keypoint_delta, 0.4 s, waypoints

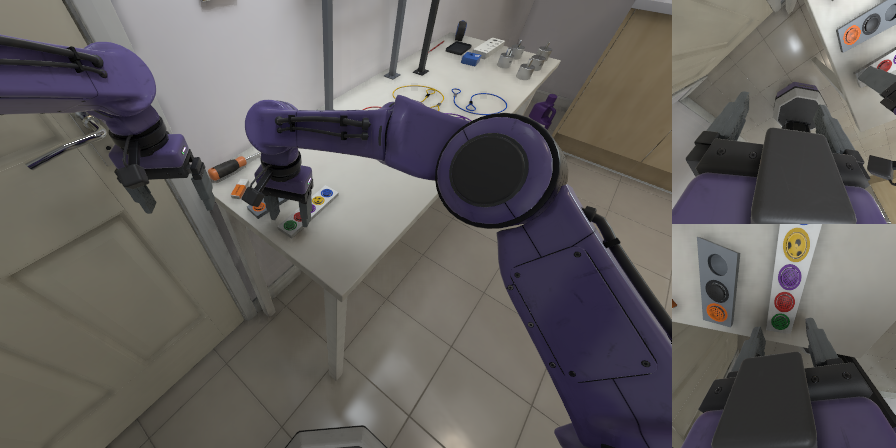R -95 477 425, 0 100 0, 96 0 -27, 60. L -277 386 375, 0 100 0, 100 0 7, 94. Camera 525, 0 77 64, 100 0 0

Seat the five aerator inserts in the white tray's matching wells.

R578431471 L500500500
